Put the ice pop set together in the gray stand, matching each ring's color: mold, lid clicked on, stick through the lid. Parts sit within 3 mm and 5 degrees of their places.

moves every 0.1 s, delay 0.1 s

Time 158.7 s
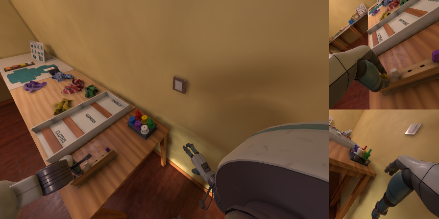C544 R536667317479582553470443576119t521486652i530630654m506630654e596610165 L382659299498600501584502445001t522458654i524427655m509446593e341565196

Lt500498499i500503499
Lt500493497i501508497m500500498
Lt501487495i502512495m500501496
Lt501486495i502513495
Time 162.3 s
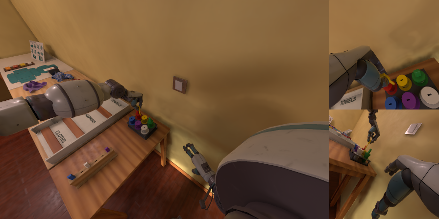C544 R536666316479582553470443576119t521486652i530630654m506630654e596610165 L450634398501600501452502412000t521456653i524429654m509444579e376552281

hold
hold
L509501495501501500500
L518501490
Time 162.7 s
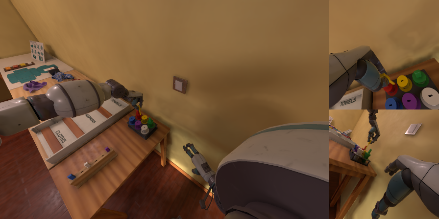C544 R536666316479582553470443576119t521486652i530630654m506630654e596610165 L450634398501600502452502412000t521456653i524429654m509444579e377552282

L519502490e501497502
L514503493e502497502
L507505496e501500501
L502506499
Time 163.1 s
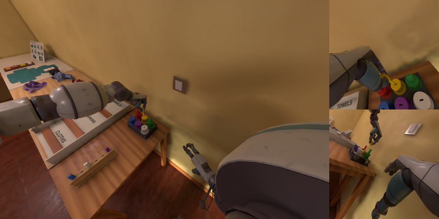C544 R536666316479582553470443576119t521486652i530630654m506630654e596610165 L457635394501600503451503413000t521456653i524429654m509444579e377551282

L499509500
L499509500
Lt502487497
L501502500
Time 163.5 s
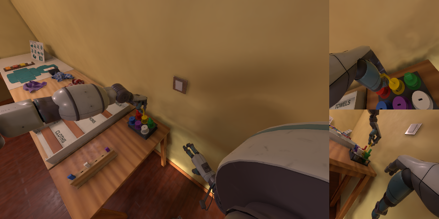C544 R536666316479582553470443576119t521486652i530630654m506630654e597609165 L457639394501600503451503413000t521456653i524429654m509444579e378553282

hold
hold
hold
L500509500
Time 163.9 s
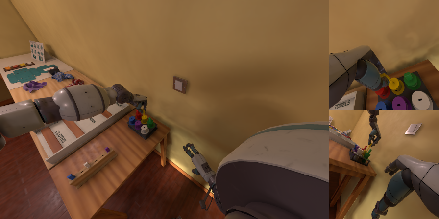C544 R536666316479582553470443576119t521486652i530630654m506630654e596609165 L457639394501600503451503413000t522456653i524429654m509444579e378553283

L500518500
L500524499
L499521500e503510501
L499517500e503507501
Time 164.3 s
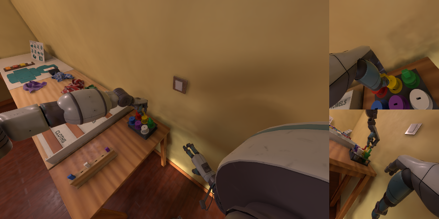C544 R536666316479582553470443576119t521486652i530630654m506630654e596609165 L457646394501600502451503413000t522456653i524429654m509444579e379558283

L500511500t502490497i502510497
L500506500t501497499i501503499
L499504500t500501500i500499500
hold
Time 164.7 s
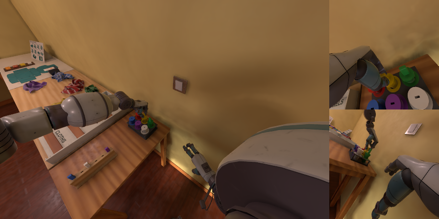C544 R536666316479582553470443576119t521486652i530630654m506630654e596609165 L457651394501600503451503413000t522456653i525428655m509444579e380560283

Lt500501500
Lt500501500i500499500
Lt500503500i499497500
Lt500507500i499493500m500501503
Lt500506500m500501504
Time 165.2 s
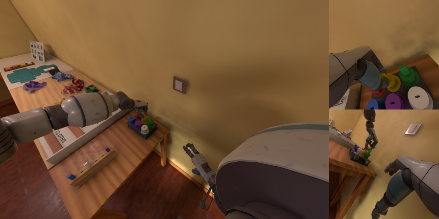C544 R536666316479582553470443576119t521486652i530630654m506630654e596609165 L457651394501600503451503413003t521458653i524426655m509444579e380561283

Lm500501509
Lt500501500i500499500m500500506
Lm500499505
L500494500m500500503
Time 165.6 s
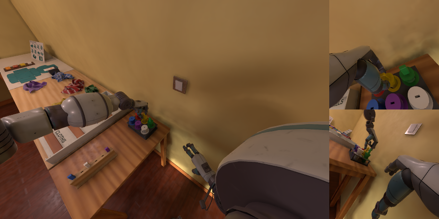C544 R536666316479582553470443576119t521486652i530630654m506630654e596609165 L457651394501600503451503413011t521464653i523420655m509445587e380561283

L500485500m500500503
L498474498500499500500t500502500i499498500m500500503
L496466493500496500500e489478493
L490471486500491500500m500500502e484479488
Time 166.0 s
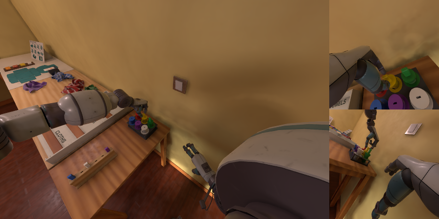C544 R536666316479582553470443576119t521486652i530630654m506630654e596609165 L457645394501600503452503412012t521464653i523420655m509445591e378557282

L483485478500485500500i500499500
L480500472499482500500m500501501
L478503471499481500500
L478504472499481500500
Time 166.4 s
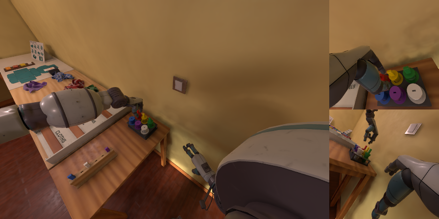C544 R536667316479582553470443576119t521486652i530630654m506630654e597609165 L450638385500600503470503405014t521466653i523418655m509445593e370553275

L479506471499481500500e483509478
L479505472500482501500e485507479
L479506471499482501500e487508480
L479505471499481500500e488509480
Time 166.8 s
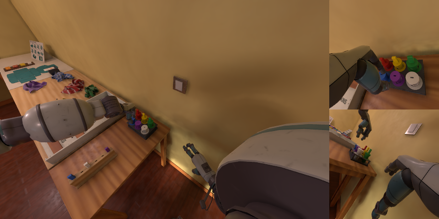C544 R536666316479582553470443576119t521486652i530630654m506630654e597609165 L441639373500600503498503400014t521466653i523418655m509446593e362557264

L479506472499481500500e489509481
L479506472499481501500e491508482
L479505472499481501500e492507483
L479505472499481500500e492507483
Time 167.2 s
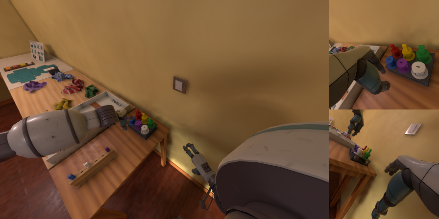C544 R536666316479582553470443576119t521486652i530630654m506630654e597609165 L432642360500600502526502404014t521466653i523418655m509446593e357561255

L479507471498481500500e492508484
L479505472499482501500e493507485
L479505472499482501500e494506485
L479506471498481500500e494507484
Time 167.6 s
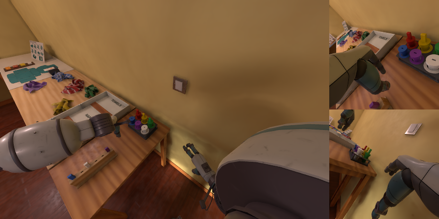C544 R536666316479582553470443576119t521486652i530630654m506630654e597609165 L423643348500600502552502415014t521466653i523418655m509446593e353564247

L479506471498481500500e494507485
L479506473499482500500e495506485
L482506475499484500500e496506487
L484504480499487500500
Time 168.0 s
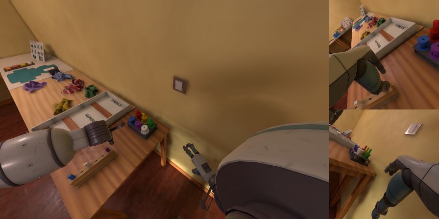C544 R536666316479582553470443576119t521486652i530630654m506630654e597609165 L414646336500600501574501432014t521466653i523418655m509446593e350567239

L489504485498490500500
L494501492499494501500
L498501497
hold
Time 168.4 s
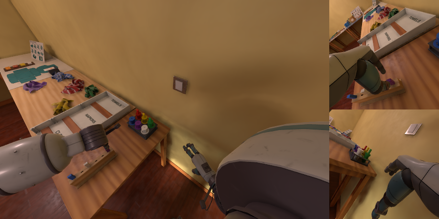C544 R536666316479582553470443576119t521486652i530630654m506630654e597609165 L408647329500600501583500444014t521466653i523418655m509446593e349569235

L500501500499500500500
hold
hold
L501510500501500501500
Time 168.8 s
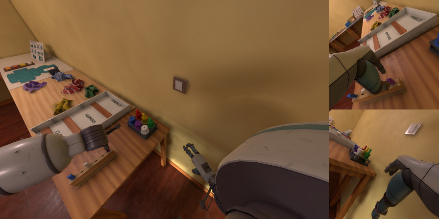C544 R536666316479582553470443576119t521486652i530630654m506630654e596609165 L408647329500600500583500445014t521466653i523418655m509446593e349569235

L501520499501500502500t500498500i500502500
L501524499t500497499e504510502
L500520500t501493499i501506499m500500497e503507502
L501516500t500498500i500502500m499500500e503506501
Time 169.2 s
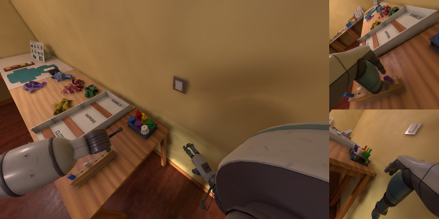C544 R536666316479582553470443576119t521486652i530630654m506630654e596609165 L408654328498600501583502445012t521465653i523419655m509446593e351573236

L501512500t500498500i501504500
L500504501t499498501i500503501m500500502
Li500504500
Lt500496500i500505500
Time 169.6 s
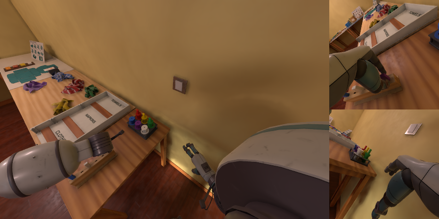C544 R536666317479582553470443576119t521486652i530630654m506630654e596610165 L408659329498600501583502445006t522461653i524423655m508446593e351575237

Lt500495500i501506500
Lt500495500
Lt500499500i500502500
Lt501494498i501506498m500500498
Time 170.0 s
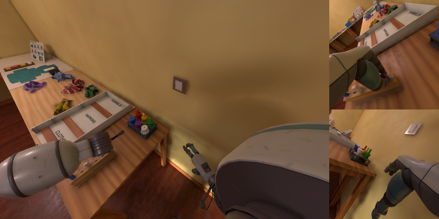C544 R536666316479582553470443576119t521486652i530630654m506630654e596610165 L408659329498600501583502445000t521457654i524428656m509446593e351575237

Lt501489496i502512496m500501496
Lt501486495i502514494
Li502514495m500500496
L500498500t501485496i502515495m500500496
